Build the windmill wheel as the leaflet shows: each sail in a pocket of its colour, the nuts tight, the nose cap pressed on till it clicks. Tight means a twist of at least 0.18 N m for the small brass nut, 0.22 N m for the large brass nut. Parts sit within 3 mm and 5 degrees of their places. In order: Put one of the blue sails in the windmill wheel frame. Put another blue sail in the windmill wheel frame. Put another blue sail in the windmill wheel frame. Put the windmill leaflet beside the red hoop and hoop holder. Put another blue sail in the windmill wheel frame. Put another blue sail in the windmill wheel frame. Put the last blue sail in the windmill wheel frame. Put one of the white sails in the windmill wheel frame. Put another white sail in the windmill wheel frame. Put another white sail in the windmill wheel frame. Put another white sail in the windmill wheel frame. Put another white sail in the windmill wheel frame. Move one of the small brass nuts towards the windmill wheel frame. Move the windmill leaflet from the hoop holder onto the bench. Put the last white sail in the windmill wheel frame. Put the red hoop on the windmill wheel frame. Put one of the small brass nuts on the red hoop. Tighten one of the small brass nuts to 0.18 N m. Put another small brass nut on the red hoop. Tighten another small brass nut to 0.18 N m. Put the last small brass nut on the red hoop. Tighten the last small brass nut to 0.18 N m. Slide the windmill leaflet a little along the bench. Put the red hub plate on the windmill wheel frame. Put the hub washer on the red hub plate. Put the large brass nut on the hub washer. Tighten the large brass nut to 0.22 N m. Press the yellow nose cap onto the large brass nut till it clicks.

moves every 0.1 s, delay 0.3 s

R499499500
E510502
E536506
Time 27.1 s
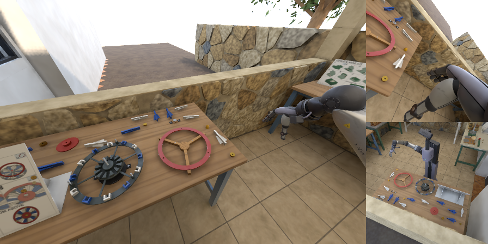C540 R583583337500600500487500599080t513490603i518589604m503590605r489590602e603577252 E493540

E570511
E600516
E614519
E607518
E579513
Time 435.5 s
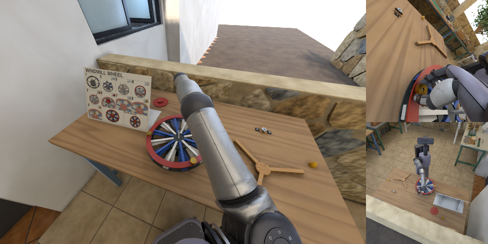C546 R510615367500600500567500426024t514519605i519556605m505556605r491537547e504554311 E474546

R500498499500430499500e490454461
R501498499500430499500r500499502
R500498499500430500500
R499498498500430500500r500500501
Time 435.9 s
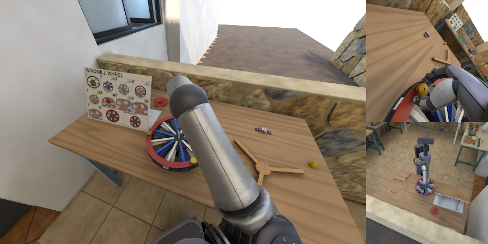C546 R511615367499600500599501483031t513517605i519562605m506561605r492534553e497540300 E474546

R498498499500430500500e528466479
R498499499501431500500
R498500499500431501500
R498500498500432501500
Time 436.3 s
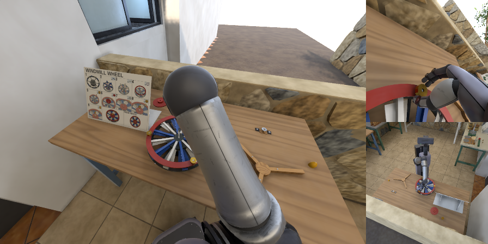C546 R511614368500600499586501551031t513517605i519562605m506561605r492534555e499530292 E474546

R498499498500435501500
R499499499500438501500
R499499500501441501500e627533516
R499499501501443501500e622556515
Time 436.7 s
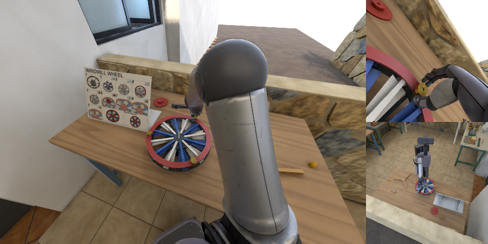C546 R511615368500600499525501597031t513517605i519562605m506561605r492534555e514521289 E474546

R499499501501443501500
R498498500500439501500
R501498500500435501500
R504499500500432501500
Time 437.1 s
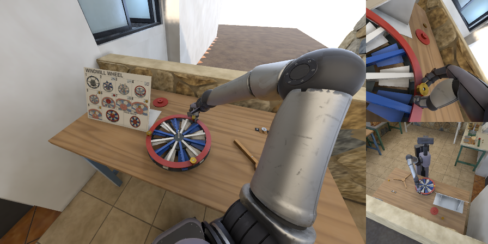C546 R510615367501600499450501587031t513517605i519562605m506561605r492534555e560534296 E474546

R503499499501430501500
R500498498501429502500
R498498498500429502500
R498499499500429501500
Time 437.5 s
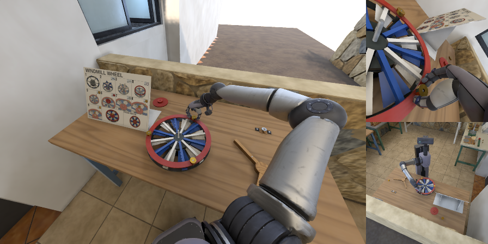C546 R510614367502600499405502532031t513517605i519562605m506561605r492534555e570556303 E474546

R498500499500430501500
R498500498500430500500
R498499497499438500500
R498499497499458500500
